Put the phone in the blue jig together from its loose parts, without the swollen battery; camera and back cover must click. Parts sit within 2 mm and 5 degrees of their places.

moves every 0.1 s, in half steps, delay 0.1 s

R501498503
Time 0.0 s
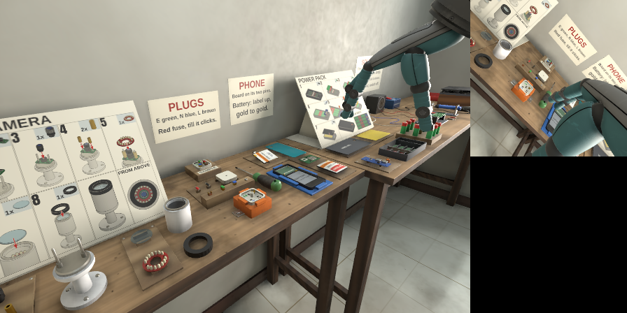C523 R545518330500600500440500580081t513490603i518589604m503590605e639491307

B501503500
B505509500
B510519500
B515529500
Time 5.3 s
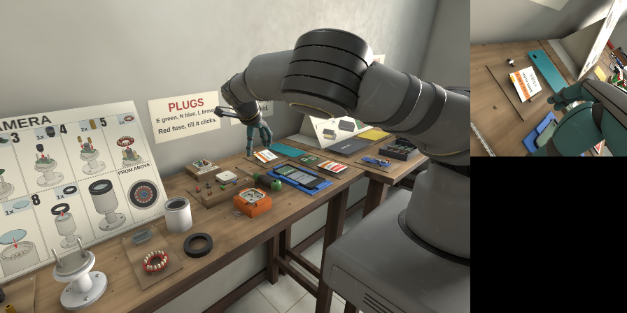C523 R512565424499600501566500575081t513492604i518586605m503587605e522505329

R545532581499528502500
R536526565500522500500
R528520549502518501500e510518558
R516512529e508504536
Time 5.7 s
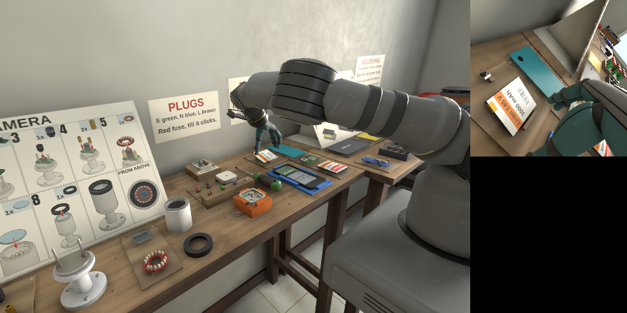C523 R520571439499600500579500562081t513492604i518586605m503587605e522512346

R509504514e505498516
hold
R502498501500500500500
hold
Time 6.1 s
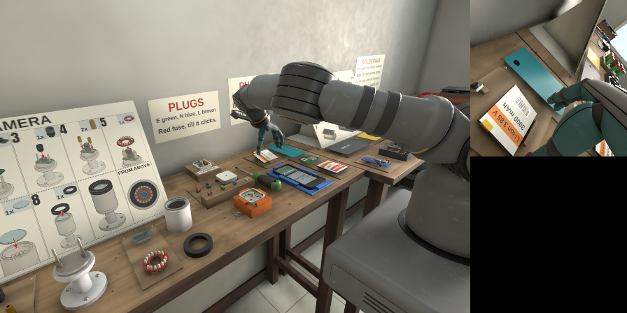C523 R522572443499600501581500558081t513492604i518586605m503587605e523513350

hold
hold
hold
R492508519508498507500
R485516537518498512500
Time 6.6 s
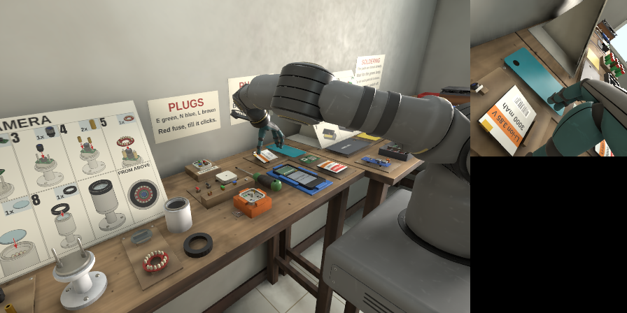C523 R522572443499600501581500558081t513492604i518586605m503587605e523513350

R480526550525498518500e501512514
R480532550526498519500e502510517
R485534537521498516500
R489532524518498512500
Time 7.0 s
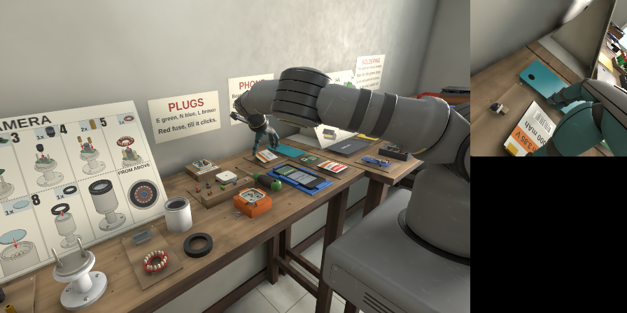C523 R518577452489598515581500559081t513492604i518586605m503587605e523515352

R494520511
hold
hold
Rt500505500i500498500m500497500
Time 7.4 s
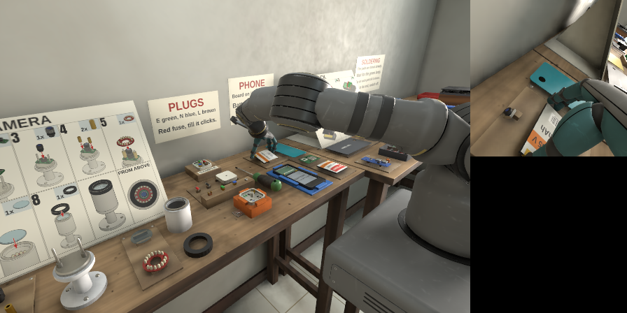C523 R517580454485597520580500560081t513492604i518586605m503587605e523517352

Rt500507500i500493500m500492500
Rt500506500i500490500m500489500
Rt500506500i500496500m500495500
Rt500502500i500501500m500501500
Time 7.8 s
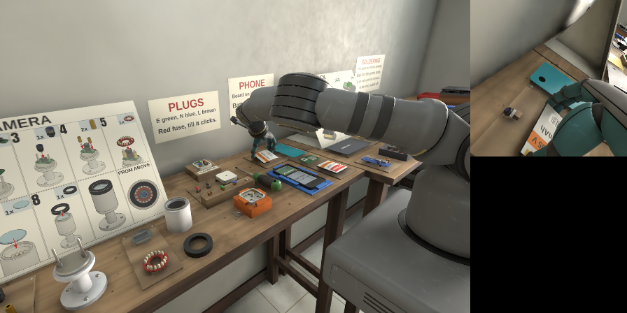C523 R517580454485597520580500560069t513498604i518579605m503579605e523517352

Rt500510501i500497501m500499500
Rt500517501i500490501m500495500
Rt501522500i499486501m500492500
Rt501520500
Rm500491500
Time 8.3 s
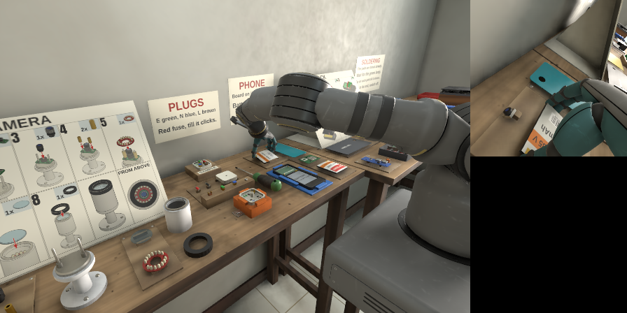C523 R517580454485597520580500560066t513501605i518579606m503580605e523517352

Ri500486500
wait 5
R504498502
hold
hold
hold
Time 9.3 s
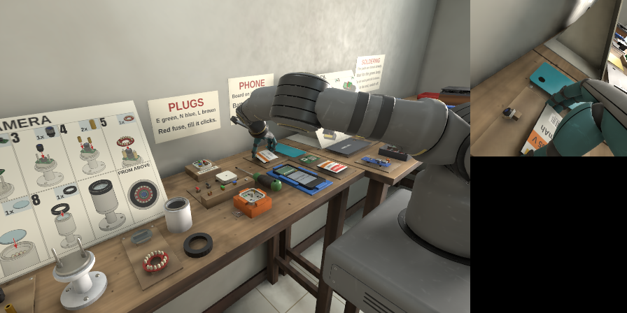C523 R517580454485597520580500560066t513500605i518578605m503579606e523517353

R500500500
R501498498
R501482498
R504462497500502500500
R507450490500516500500
R512452482498530499500
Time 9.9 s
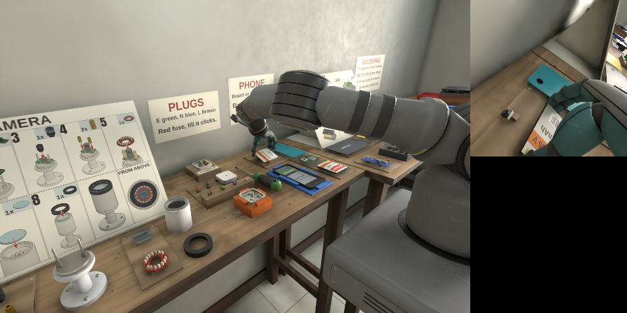C523 R517578454485597520580500559066t513500605i518578605m503579606e523516352

R518462471498542499500
R525474466496546498500e502494496
R528484461496546498500e504486497
R530494457496546498500
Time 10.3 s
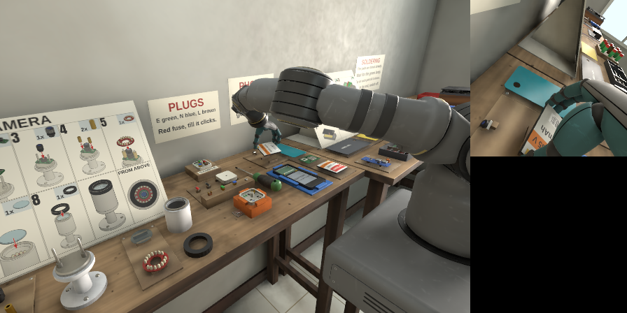C523 R520571449490597522591500541066t513500605i518578605m503579606e523515351

R530500457496546498500
R531502455496546498500
R530502457496546500500
R530502457496546500500
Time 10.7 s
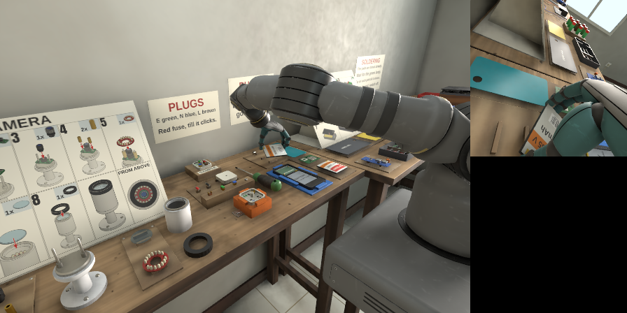C523 R525570442497597522599499514066t513500605i518578605m503579606e523514350

R530502457496546498500e505490507
R530500457496546498500e507486504
R530500457496544498500e506486506
R530500457496544498500e503496504
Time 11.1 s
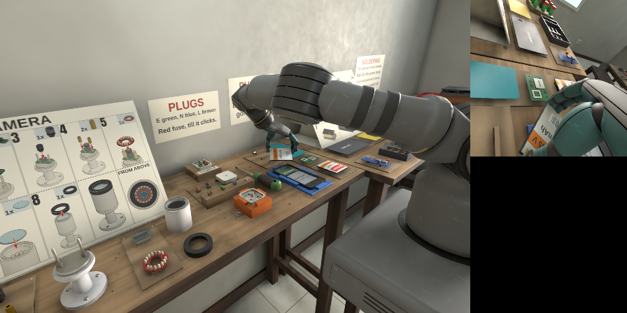C523 R531570434504598521599499486066t513500605i518578605m503579606e523513351

R530502457496546498500e503498504
R530502457496546498500e503498504
R530502457498546499500
R532502458496546498500
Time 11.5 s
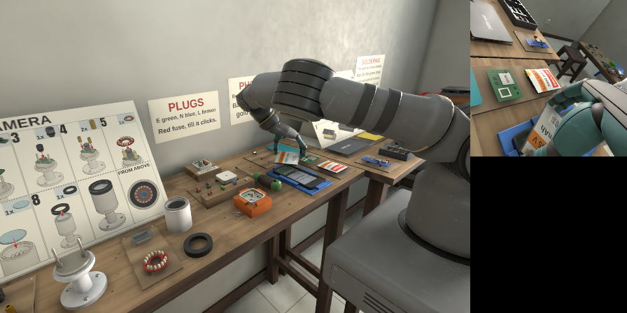C523 R536571426510598517591498459066t513500605i518578605m503579606e524512351

R532502458496546498500
R530504457496546500500
R529510459497546501500
R527516462497544501500
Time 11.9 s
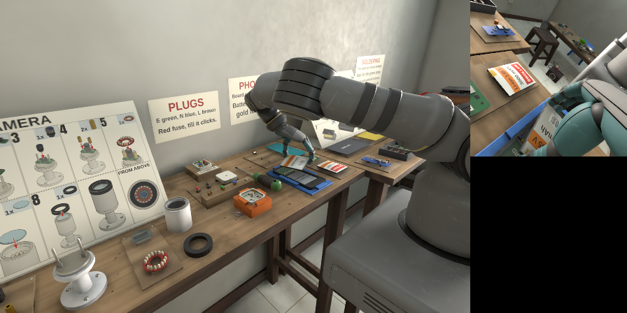C523 R541571418515598512576496436066t513500605i518578605m503579606e524511352

R521526473498532499500
R514530483498518499500
R507524492498506499500
hold
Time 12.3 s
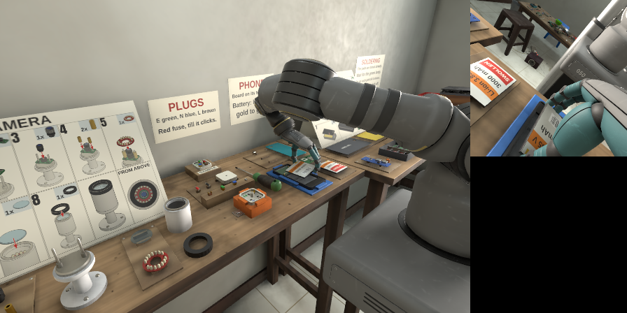C523 R545575412517598508561495421066t513500605i518578605m503579606e524512352

hold
hold
R502500501499500502500
R504502502496502507500
R506506501493502512500
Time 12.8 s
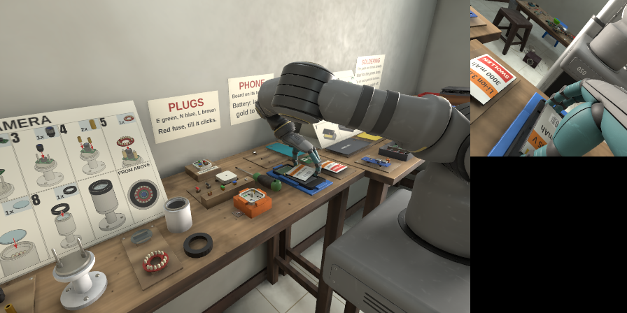C523 R546577412517598507560495420066t513500605i518578605m503579606e524513353

R506508501493502512500
R504510502
hold
R497504505
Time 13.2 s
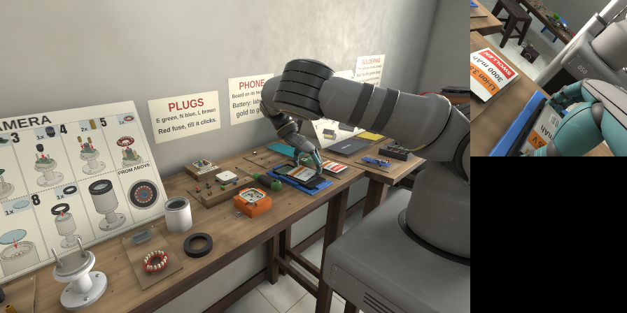C523 R546578412511599503560496420066t513500605i518578605m503579606e525512355

R498502504504500502500
R500502500506500506500
R501504498508500507500
R500504496
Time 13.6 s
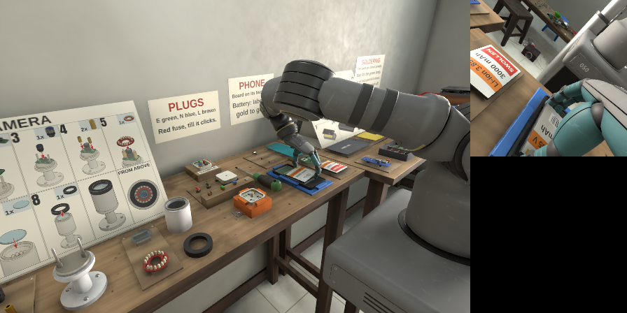C523 R546579412510599505560498420066t512500605i518578605m503579606e525512354

hold
hold
hold
Rt500516500i500490501m500495500
Rt500505500i500497500m500498500
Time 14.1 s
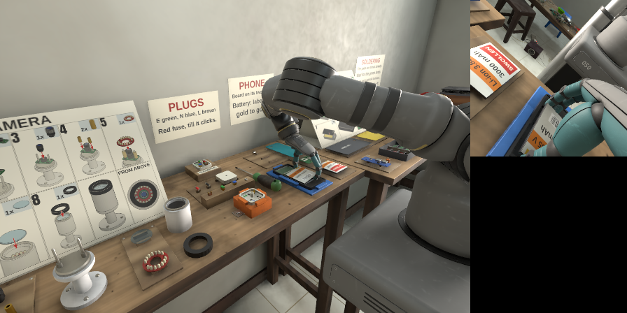C523 R546580412508599507560500420066t513500605i518578605m504579605e524511353

Rt500499500i500501500m500501500
Rt500499500i500501500m500501500
Rt500499500i500502500m500502500
Rt500498500i500502500m500503500
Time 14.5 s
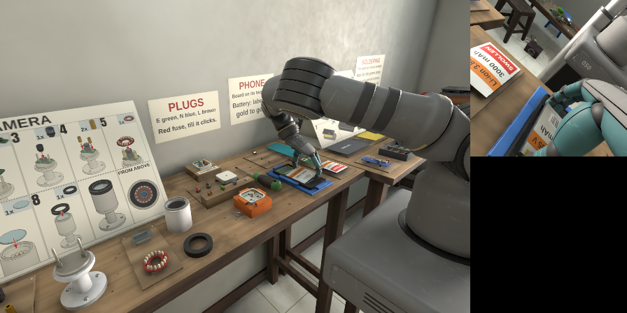C523 R546580412508599507560500420069t513498604i518580605m504579605e524511353

Rt500495500i500505500m500507500
Ri500505500m500508500
Rm499507500
Rm499505500
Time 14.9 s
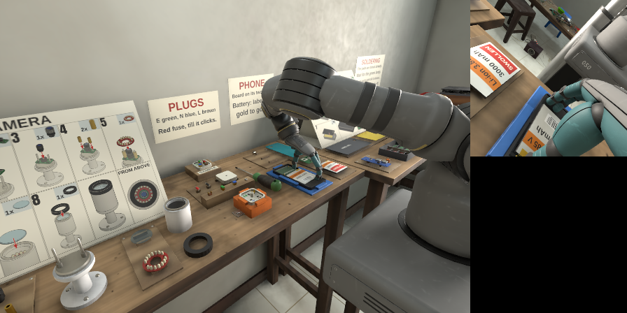C523 R546580412508599507560500420079t513493604i518585605m504585605e524511353

hold
R502494501
R502484501m500501500
R500468500m500499500
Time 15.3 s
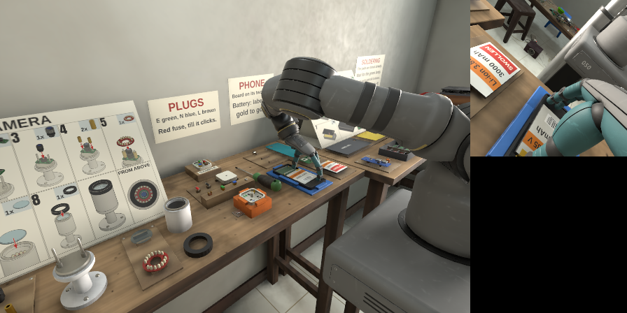C523 R546579412508599507560500420081t513492604i518586605m503589605e524511353

R500460500m500497500
R502468501e506480497
hold
hold
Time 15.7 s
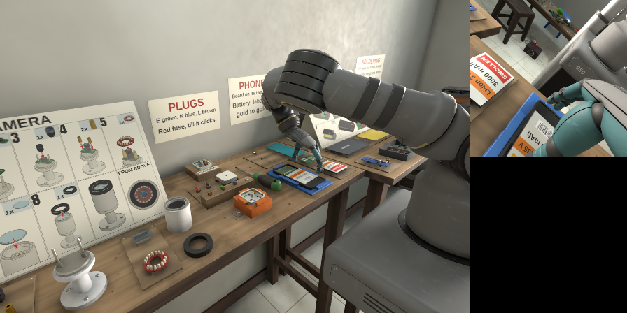C523 R546574412508599507560501420081t513492604i518586605m503587605e525509352

hold
R507504513
R512510525
R519518537
